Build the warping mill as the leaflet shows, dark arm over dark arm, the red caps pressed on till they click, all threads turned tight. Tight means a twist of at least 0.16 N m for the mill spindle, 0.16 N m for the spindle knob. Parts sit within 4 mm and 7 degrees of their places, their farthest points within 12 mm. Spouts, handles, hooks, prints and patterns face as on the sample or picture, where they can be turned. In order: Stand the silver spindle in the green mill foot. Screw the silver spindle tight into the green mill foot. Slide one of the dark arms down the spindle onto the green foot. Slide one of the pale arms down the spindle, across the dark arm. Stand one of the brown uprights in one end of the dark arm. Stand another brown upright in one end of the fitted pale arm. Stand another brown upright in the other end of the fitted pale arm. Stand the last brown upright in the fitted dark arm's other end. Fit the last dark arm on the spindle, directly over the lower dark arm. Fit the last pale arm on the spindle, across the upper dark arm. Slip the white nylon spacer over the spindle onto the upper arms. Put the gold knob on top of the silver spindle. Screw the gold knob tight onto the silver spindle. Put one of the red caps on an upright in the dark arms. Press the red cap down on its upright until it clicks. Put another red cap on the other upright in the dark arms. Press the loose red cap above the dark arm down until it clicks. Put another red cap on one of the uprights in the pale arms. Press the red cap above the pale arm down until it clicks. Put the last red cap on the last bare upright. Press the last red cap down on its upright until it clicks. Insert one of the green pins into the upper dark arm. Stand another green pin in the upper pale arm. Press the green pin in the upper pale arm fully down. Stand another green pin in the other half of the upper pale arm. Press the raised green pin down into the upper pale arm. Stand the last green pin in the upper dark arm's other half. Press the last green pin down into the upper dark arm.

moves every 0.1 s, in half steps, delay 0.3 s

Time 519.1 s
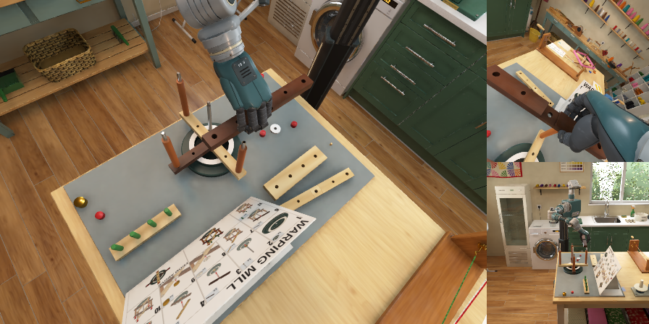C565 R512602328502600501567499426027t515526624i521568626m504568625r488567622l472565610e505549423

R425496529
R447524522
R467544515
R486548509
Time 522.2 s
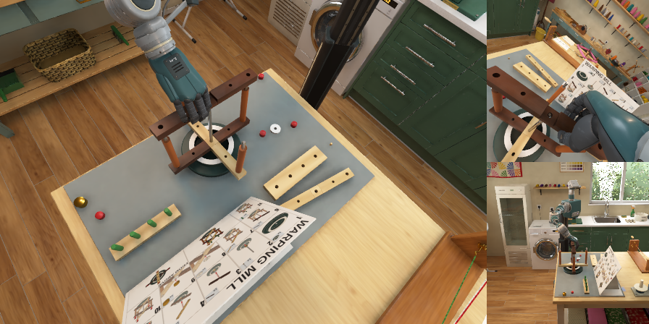C565 R484612337502600502571500429027t515526624i521568625m504568625r487567621l472565610e506554420

R504502502
R504502504
hold
hold
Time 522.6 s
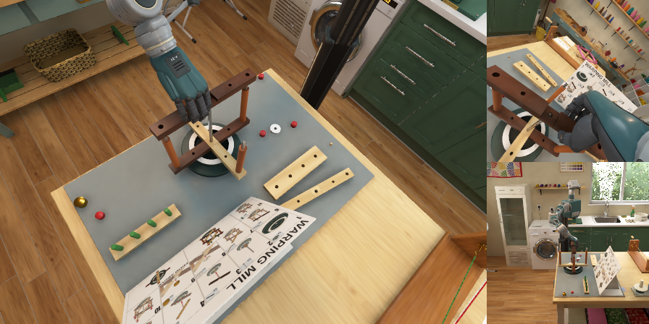C565 R484612337501600501571500430027t515526624i521568625m504568625r488567621l472565610e506554421

hold
R504498504500502500500
hold
R504498506500502500500
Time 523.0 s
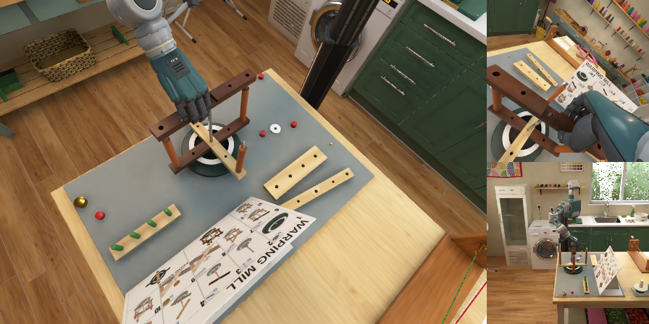C565 R484612337501600501571500430027t515526624i521568625m504568625r488567621l472565610e506555421

R506498506500502500500
R506498506500502500500
hold
hold
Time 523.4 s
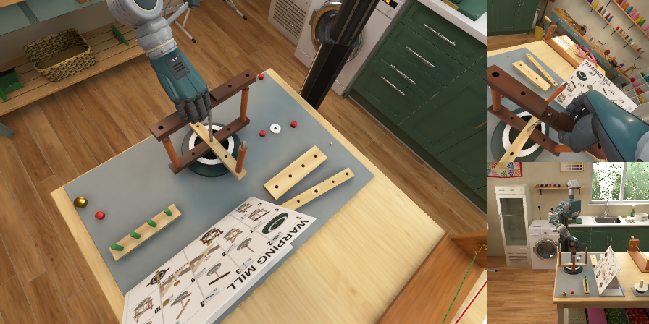C565 R484613337501600501570500429027t515526624i521568625m504568625r488567621l472565610e506555421

hold
R502498502502502500500
hold
R504496502502502500500
R506496502502500500500
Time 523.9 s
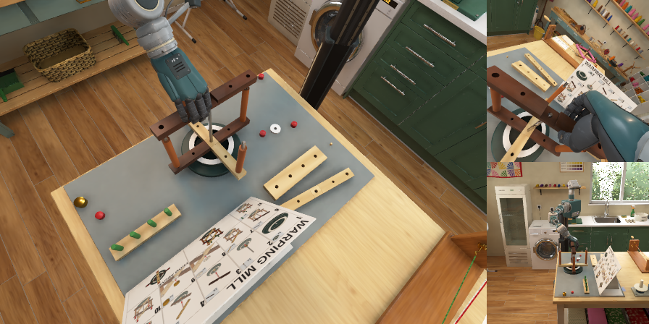C565 R484613337501600501570500428027t515526624i521568625m504568625r488567621l472565610e505555422

hold
hold
Rt500522494m500495498r500497499
hold
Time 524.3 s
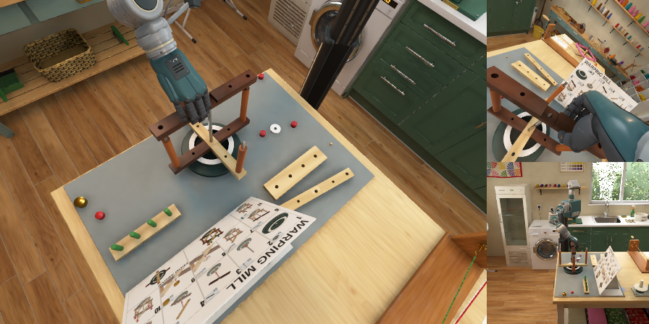C565 R484613337502600502569501428027t515526624i521568625m504568625r488567621l472565610e506555421

hold
R504496504500502500500
R504498506
hold
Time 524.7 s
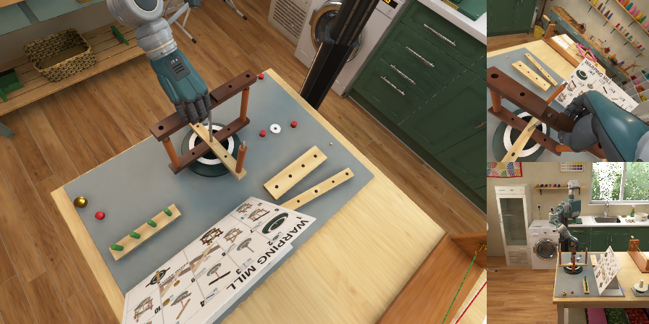C565 R484613337502600502569501428027t515526624i521567625m504568625r488568621l472565610e506555421

hold
hold
R506498504
R506498502502502498500
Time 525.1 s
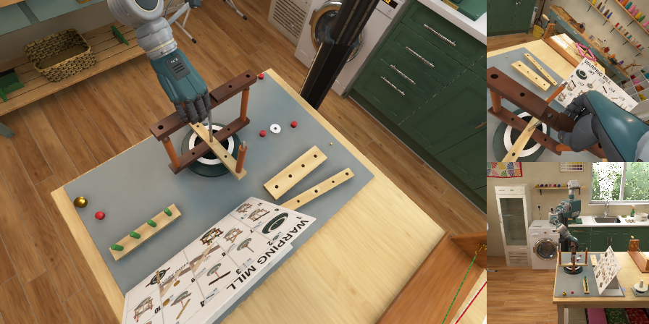C565 R484613337502600502568501427027t515526625i521567625m504568625r488568621l472565610e506555421

R504500502
R506502502502500498500
R504502504t502522493r500498500
R504502504502500500500
hold
R506500506
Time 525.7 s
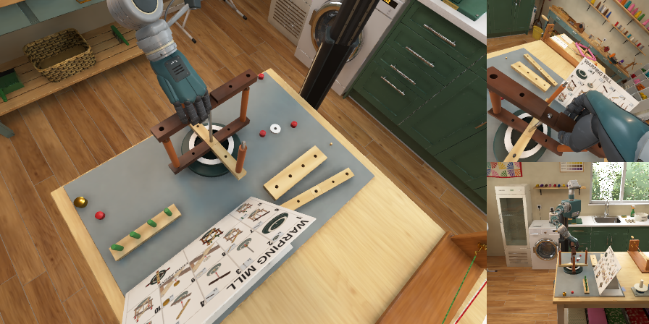C565 R484613337503600504568501427027t514526625i521567625m504568625r488568621l472565610e506555420

R504500506
hold
hold
R506500504
